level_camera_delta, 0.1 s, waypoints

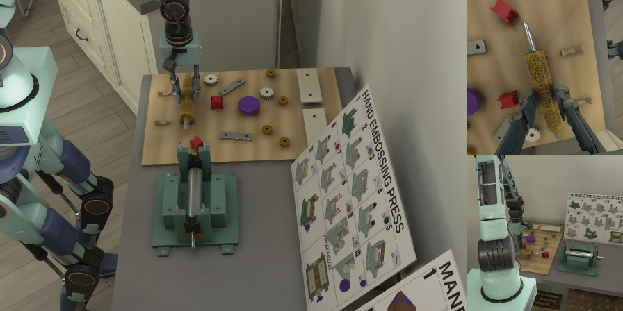R -156 984 1064, 0 100 0, -100 0 -2, 31. Base. Camera 1046, -3 76 65, 100 3 0

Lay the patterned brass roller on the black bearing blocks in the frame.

R499453480500500500489 B499500500
